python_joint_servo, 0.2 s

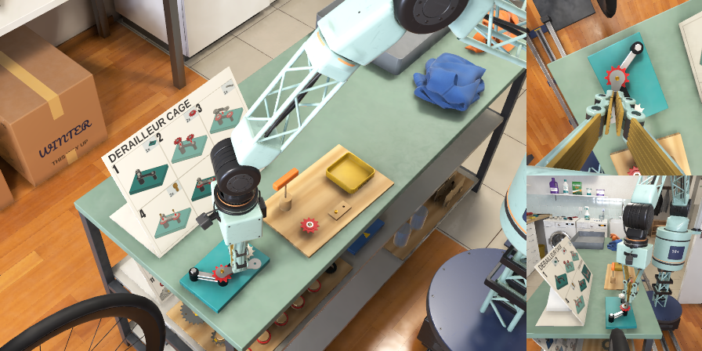R joints 33 54 91 0 36 -3, 750 -472 88, 0 0 -100, -51 -86 0, 5. Torso joints 224. Camera 1329 123 1385, -48 -43 -77, -68 74 1
arm.servo_j([0.580, 0.934, 1.584, -0.004, 0.621, -0.045])
arm.gripper.move(0.005)
torso.move(0.224)

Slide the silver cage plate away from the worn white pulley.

arm.servo_j([0.575, 0.930, 1.595, 0.005, 0.603, 0.101])
arm.gripper.move(0.000)
